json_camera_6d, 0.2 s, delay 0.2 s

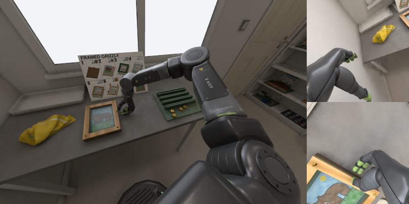R -203 58 631, -72 64 25, 60 41 69, 15, tips 15 32 124, 24 61 125, 6 62 126, -10 40 61, -22 39 57. L -490 196 34, -6 70 71, 59 60 -55, 96, tips 15 12 123, 21 -106 124, 4 -106 125, -13 -107 122, -28 -104 102. Base. Head -36 41. Camera 540, 6 -70 -71
{"right": {"position": [-0.203, 0.058, 0.631], "rotation": [-0.343, -0.648, 0.681, 0.599, 0.407, 0.689], "gripper": 0.015, "thumb": [0.015, 0.032, 0.124], "index": [0.024, 0.061, 0.125], "middle": [0.006, 0.062, 0.126], "ring": [-0.010, 0.040, 0.061], "little": [-0.022, 0.039, 0.057]}, "left": {"position": [-0.490, 0.196, 0.034], "rotation": [0.808, -0.383, 0.447, 0.586, 0.598, -0.546], "gripper": 0.096, "thumb": [0.015, 0.012, 0.123], "index": [0.021, -0.106, 0.124], "middle": [0.004, -0.106, 0.125], "ring": [-0.013, -0.107, 0.122], "little": [-0.028, -0.104, 0.102]}, "base": [0.000, 0.000, 0.000], "head": [-0.630, 0.707]}

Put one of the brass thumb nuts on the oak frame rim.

{"right": {"position": [-0.184, 0.054, 0.629], "rotation": [-0.341, -0.653, 0.676, 0.620, 0.384, 0.684], "gripper": 0.023, "thumb": [0.015, 0.028, 0.125], "index": [0.024, 0.066, 0.125], "middle": [0.006, 0.067, 0.125], "ring": [-0.010, 0.040, 0.065], "little": [-0.022, 0.039, 0.059]}, "left": {"position": [-0.491, 0.196, 0.034], "rotation": [0.808, -0.383, 0.448, 0.586, 0.599, -0.546], "gripper": 0.096, "thumb": [0.015, 0.012, 0.123], "index": [0.021, -0.106, 0.124], "middle": [0.004, -0.106, 0.125], "ring": [-0.013, -0.107, 0.122], "little": [-0.028, -0.104, 0.102]}, "base": [0.000, 0.000, 0.000], "head": [-0.630, 0.707]}
